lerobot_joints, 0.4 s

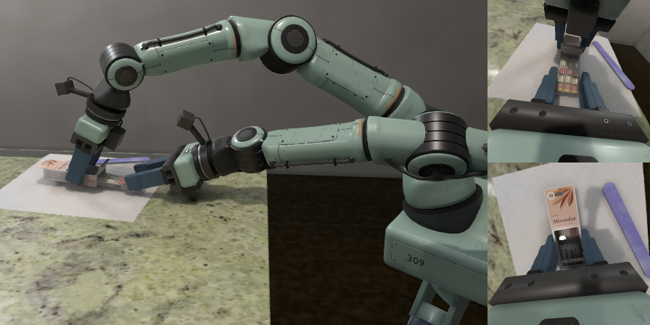R joints 45 33 21 53 -40 57 -145, 425 -626 27, 22 -36 -90, -85 -53 0, 42. L joints -53 86 20 36 71 -13 74, 366 -532 26, 50 -80 -31, -85 -53 0, 39. Torso joints 283. Camera 907 182 429, -70 -60 -39, -65 76 2
{"right_j1.pos": 45.1, "right_j2.pos": 33.4, "right_j3.pos": 21.3, "right_j4.pos": 52.7, "right_j5.pos": -39.5, "right_j6.pos": 57.2, "right_j7.pos": -145.4, "right_grip.pos": 44, "left_j1.pos": -52.9, "left_j2.pos": 86.3, "left_j3.pos": 20.2, "left_j4.pos": 36.0, "left_j5.pos": 70.7, "left_j6.pos": -13.4, "left_j7.pos": 73.6, "left_grip.pos": 41, "t1.pos": 282.8}

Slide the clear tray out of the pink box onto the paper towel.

{"right_j1.pos": 44.1, "right_j2.pos": 37.2, "right_j3.pos": 21.4, "right_j4.pos": 45.0, "right_j5.pos": -39.6, "right_j6.pos": 59.8, "right_j7.pos": -148.0, "right_grip.pos": 39, "left_j1.pos": -52.8, "left_j2.pos": 86.1, "left_j3.pos": 20.2, "left_j4.pos": 36.5, "left_j5.pos": 70.5, "left_j6.pos": -13.3, "left_j7.pos": 73.8, "left_grip.pos": 37, "t1.pos": 282.9}
